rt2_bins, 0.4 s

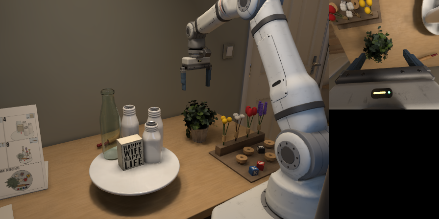R 625 -122 279, -6 0 -100, 9 100 0, 110. Base. Camera -209 559 591, 79 -49 -37, -53 -85 0

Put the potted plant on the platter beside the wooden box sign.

0 135 107 99 127 119 91 0 128 128 128
